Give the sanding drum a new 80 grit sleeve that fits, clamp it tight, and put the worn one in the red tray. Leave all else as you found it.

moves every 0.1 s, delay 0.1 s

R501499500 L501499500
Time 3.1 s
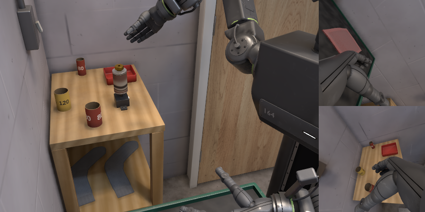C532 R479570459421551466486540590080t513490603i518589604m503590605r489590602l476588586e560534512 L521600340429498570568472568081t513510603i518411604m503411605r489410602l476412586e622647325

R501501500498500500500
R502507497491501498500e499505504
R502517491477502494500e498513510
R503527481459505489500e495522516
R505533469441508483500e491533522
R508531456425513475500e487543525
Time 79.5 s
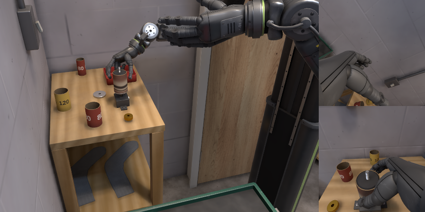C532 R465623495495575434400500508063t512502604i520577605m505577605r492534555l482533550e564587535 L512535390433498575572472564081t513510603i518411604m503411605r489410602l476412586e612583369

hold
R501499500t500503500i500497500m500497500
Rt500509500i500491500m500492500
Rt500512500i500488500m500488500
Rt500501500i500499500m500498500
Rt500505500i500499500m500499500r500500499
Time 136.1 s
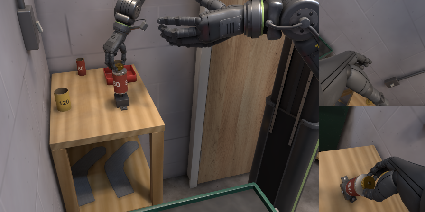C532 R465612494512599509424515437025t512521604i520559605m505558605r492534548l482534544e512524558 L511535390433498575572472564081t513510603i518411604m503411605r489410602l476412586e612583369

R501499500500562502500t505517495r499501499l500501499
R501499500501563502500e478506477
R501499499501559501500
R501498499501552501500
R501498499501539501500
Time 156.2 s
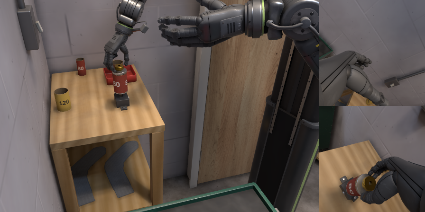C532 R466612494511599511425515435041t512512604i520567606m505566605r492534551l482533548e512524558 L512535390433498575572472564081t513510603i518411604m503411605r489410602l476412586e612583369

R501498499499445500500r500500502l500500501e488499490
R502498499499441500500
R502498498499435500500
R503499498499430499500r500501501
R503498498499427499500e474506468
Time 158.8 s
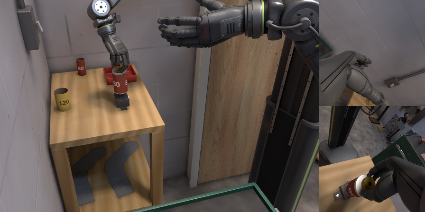C532 R466612494491599512564515425026t512520604i521558605m505558605r492534554l482533549e500526545 L512536390433498575572472564081t513510603i518411604m503411605r489410602l476412586e612583369

R500499500499566501500t502517496m500492498r500500498l500500498
R500499500499563500500i498488497r499500498
R500499500499559500500r499500498l500500498
R500499500499556501500
R501499500500554501500r500501498l500501498
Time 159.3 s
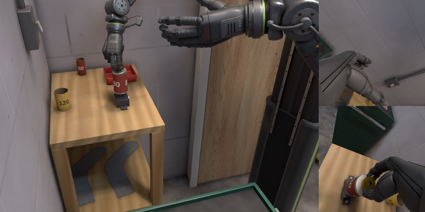C532 R465612494504599514475515404025t512520604i521558605m505558605r492534551l482533546e510524556 L512535390433498575572472564081t513510603i518411604m503411605r489410602l476412586e612583369

R501499501500554501500
R501499501500558501500
R501499501500563501500t504517495r500501498l500501499
R501499501500566502500
R501499501500565502500
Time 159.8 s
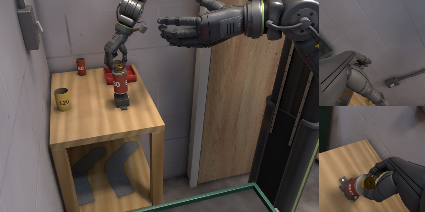C532 R466612494514599507412516455025t512521604i521558606m505558605r492535548l482534544e512525558 L511535390433498575572472564081t513510603i518411604m503411605r489410602l476412586e612583369

R501499501500558501500e480504479
R501499501500547501500
R501499501501529501500
R502499500501514500500
hold
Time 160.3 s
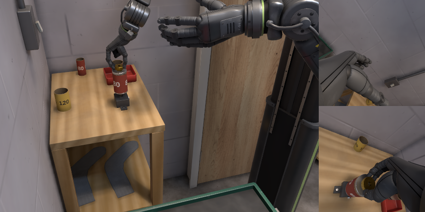C532 R465612494513599495406514530025t511520604i521557605m506558605r492535547l482535543e505526551 L512535390433498575572472564081t513510603i518411604m503411605r489410602l476412586e612583369

hold
hold
Rt505516496i498490498m499493498r500501500
R501499500500498500500t502508499i499495499m500497499
R501499500500495500500t500499500i500500499m501500500r500499500
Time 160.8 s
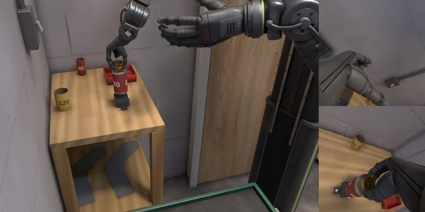C532 R465612494513599495407514534025t511520604i521557606m505558605r492536547l482535543e505527550 L512535390433498575572472564081t513510603i518411604m503411605r489410602l476412586e612583369

R501499500500486501500i500501500m501501500r500499500
R502499499500474502500t500499500i500502500m500502500
R502499499500459503500t500499500i500502500m500502500
R502499499500447505500t500497500i500503500m500503500
R503499500498440507500t500493500i500507500m500506500r500499502l500499503
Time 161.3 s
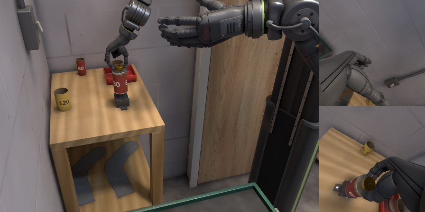C532 R465612494512599500401512499030t511517604i521560605m506560605r492535547l482535543e508526553 L512535390433498575572472564081t513510603i518411604m503411605r489410602l476412586e612583369

R503499500497439508500t501495500i499506500r500499505
R503499501496446506500t501498500l501498503
R502499501496456504500t501500500l501499503
R501499500496464503500r500500502l500499503
R500499500497467503500l500500502
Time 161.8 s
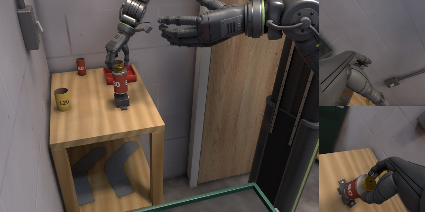C532 R466612494503600502431504428041t512512604i520566606m506566605r492534552l482533547e515524560 L512535390433498575572472564081t513510603i518411604m503411605r489410602l476412586e612583369

R500499500498467503500r500500502
R500499499499467502500l500500501
R501498498499474501500r500500502
R502498498499484500500
hold
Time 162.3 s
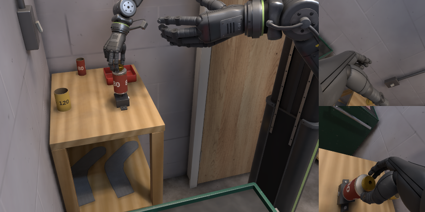C532 R465612494500600501468501405041t512512604i520566606m506566605r492534555l482533549e513524559 L512535390433498575572472564081t513510603i518411604m503411605r489410602l476412586e612583369

R502498499
hold
hold
hold
R501500500500501500500t500501500i500499500m500499500
R501500500500502501500t500507500i500493500m500493500
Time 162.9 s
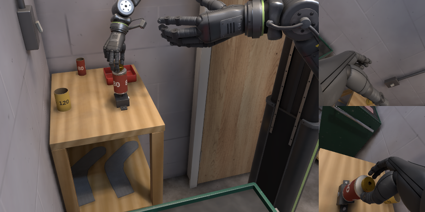C532 R465612494500600500471500404041t512512604i520566606m506566605r492534555l482533550e513524559 L512535390433498575572472564081t513510603i518411604m503411605r489410602l476412586e612583369

Rt500512500i500488500m500488500
R502499500t500512500i500488500m500488500
R502499500500502500500t500504499i500498499m499498499
R502499500500503500500t502517494i499492497m499494496r500500498l501501499
R502499500500506500500t504531487i498486494m499488493l501500498
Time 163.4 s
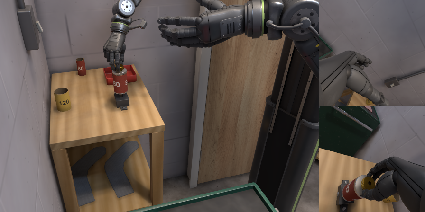C532 R465612494500600500469500405026t512519605i520559606m505558606r492534555l482533550e513524559 L512535390433498575572472564081t513510603i518411604m503411605r489410602l476412586e612583369

R502499500500509500500t505535484i497482494m499484493r500500497l501500498
R502498500500516500500t505535484i497480493m499483493l500500498
R502498499500521500500m500483493r500500498l500500498
R502498499500526500500r500500498
R501499499499529500500t507527489i498484495m500486494r500500498l501501498
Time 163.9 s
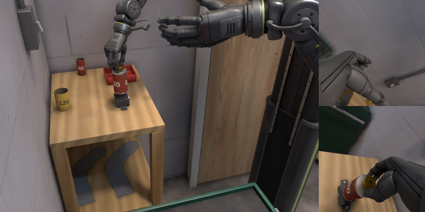C532 R466613494500600501450501413023t509522604i520558605m505558605r492534552l482533546e514524560 L512535390433498575572472564081t513510603i518411604m503411605r489410602l476412586e612583369

R501499500499533500500t509526490i498486496m499486495r500500498
R501498500500536501500t510530488i497484495m499484494r500500498l500501498
R501498500500538501500t511533485i497482494m499482493r500500498
R500498500500539501500t512535484i497481494m499481492r500501498
R501498500499539501500l500501499
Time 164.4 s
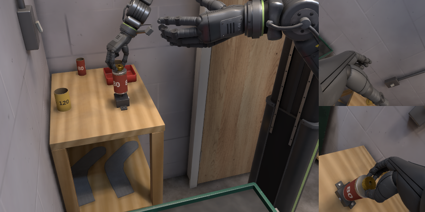C532 R466613494501600500415501447022t507522603i521557605m505558605r492534549l482534544e515524560 L512535390433498574572472564081t513510603i518411604m503411605r489410602l476412586e612583369

R501498500500539501500
R501498499500539501500t515534484i496481493r499501499
R501498499500539500500e481507481
R502498499500536500500t518534483i495481492
R502498498500531500500
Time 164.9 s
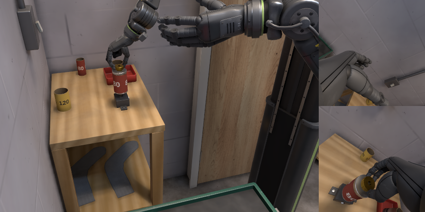C532 R465613495500600499400500501018t504524603i522556605m505554604r491535547l482535543e510527556 L511535390433498575572472564081t513510603i518411604m503411605r489410602l476412586e612583369

R503497496501522500500t520531484m500489494r500501499
hold
R502497494t520529486m500492496
Ri497479492
Rt510531485i497479493m500488495
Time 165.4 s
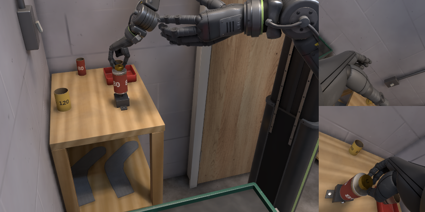C532 R466613496499600500403499526013t506528602i520557605m505549602r491536547l482535543e506529552 L512535391433498575572472564081t513510603i518411604m503411605r489410602l476412586e612583369

hold
Rt510528488i498481494m499490496
Rt511508499i500494500m500504501r500500501l500500501
Rt504470509i501518503m500526505r500499503l500499503
Rt507452507i502533500m500536503r500498507l500499504
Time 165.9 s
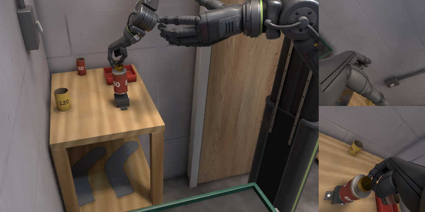C532 R465612496499600501404499526000t503542598i519554606m505551604r491536547l482535543e506529551 L511535390433499574572472564081t513510603i518411604m503411605r489410602l476412586e612583369

Rt510445504i500531498m500534500r500499504l500499503
R505502494499500499500t515442497i499519496
Rt520438491i499507498r500500502l500500501
Rt524437487l500500501
Rt529437483l500500501
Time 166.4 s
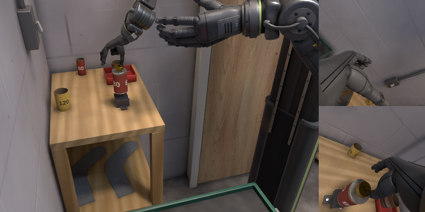C532 R464612495500600500403500525077t504499605i520589605m505589605r492534553l481534547e506528552 L511536390433499574572472564081t513510603i518411604m503411605r489410602l476412586e613583369

Rt506496499r500500502l500500501
Rt494514508
Rt490516508l501500501
Rl501499502
hold
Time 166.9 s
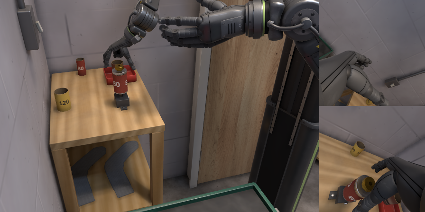C532 R465612494500600500403500526080t514486602i520589604m505589605r492534555l482534549e506529551 L512535390433498575572472564081t513510603i518411604m503411605r489410602l476412586e612583369

R503496499t499502501
R503489499
R502482500
R501477500
R501473500
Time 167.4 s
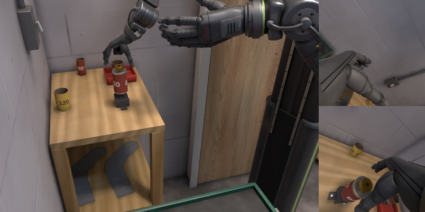C532 R466609494500600500403500526080t513489603i520589604m505589605r492534556l482533550e506528552 L512535390433498575572472564081t513510603i518411604m503411605r489410602l476412586e612583369

R501470500
R502470500
R502478500
hold
R501496500
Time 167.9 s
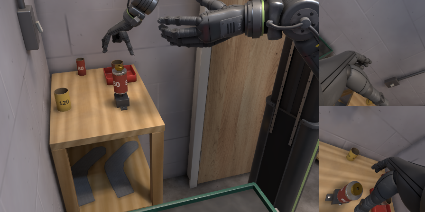C532 R466598494500600500403500526080t513489603i520589604m505589605r492534556l482533550e510525556 L512535390433498575572472564081t513510603i518411604m503411605r489410602l476412586e612583369

hold
hold
hold
hold
hold
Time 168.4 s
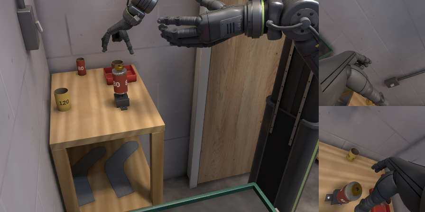C532 R466597494500600500403500526080t513489603i520589604m505589605r492534556l482533550e510524556 L512535390433498575572472564081t513510603i518411604m503411605r489410602l476412586e612583369

hold
hold
hold
hold
hold
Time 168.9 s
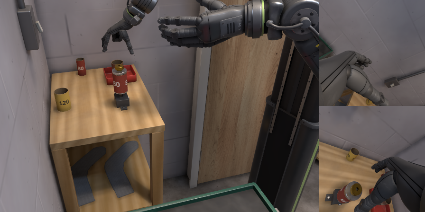C532 R466597494500600500403500526080t513489603i520589604m505589605r492534556l482533550e510524556 L512535390433498575572472564081t513510603i518411604m503411605r489410602l476412586e612583369

done
